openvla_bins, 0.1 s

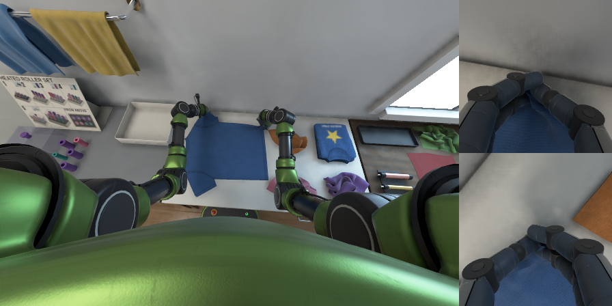R 200 -170 927, 2 15 99, 76 64 -11, 0, tips 0 -5 145, 12 1 145, -12 5 148. L -157 -271 950, 4 -30 95, 100 -3 -5, 0, tips 0 2 146, 12 -1 145, -12 -9 148. Base. Head 3 66. Camera 1600, 0 -41 -91

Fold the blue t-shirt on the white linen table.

128 129 125 133 128 125 0 128 128 128 128 128 128 128 128 128 128 129 118 131 129 128 0 128 128 128 128 128 128 128 128 128 128 128 128 128 128
